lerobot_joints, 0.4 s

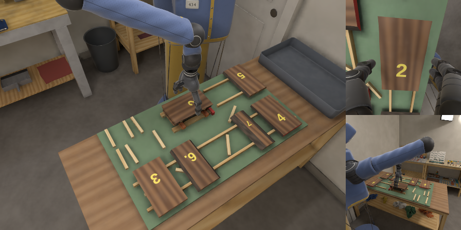R joints 117 34 -120 131 -65 8 -23, 571 -137 121, -1 0 -100, -91 -43 1, 143, tips 0 -84 177, 15 81 178, -15 82 178. Torso joints 705. Base. Camera 1326 -326 1032, -59 9 -80, 14 99 1
{"j1.pos": 117.0, "j2.pos": 33.9, "j3.pos": -120.1, "j4.pos": 130.5, "j5.pos": -65.3, "j6.pos": 8.3, "j7.pos": -22.7, "grip.pos": 94, "thumb_x.pos": 0.0, "thumb_y.pos": -83.6, "thumb_z.pos": 176.7, "index_x.pos": 15.2, "index_y.pos": 81.4, "index_z.pos": 178.4, "middle_x.pos": -15.2, "middle_y.pos": 81.8, "middle_z.pos": 178.3, "t1.pos": 705.1, "forward.pos": 0.0, "left.pos": 0.0, "turn_left.pos": 0.0}

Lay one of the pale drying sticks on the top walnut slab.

{"j1.pos": 117.7, "j2.pos": 35.6, "j3.pos": -120.1, "j4.pos": 130.6, "j5.pos": -66.0, "j6.pos": 9.0, "j7.pos": -21.3, "grip.pos": 78, "thumb_x.pos": 0.0, "thumb_y.pos": -71.3, "thumb_z.pos": 176.6, "index_x.pos": 15.2, "index_y.pos": 71.0, "index_z.pos": 178.4, "middle_x.pos": -15.2, "middle_y.pos": 69.7, "middle_z.pos": 178.3, "t1.pos": 705.1, "forward.pos": 0.0, "left.pos": 0.0, "turn_left.pos": 0.0}
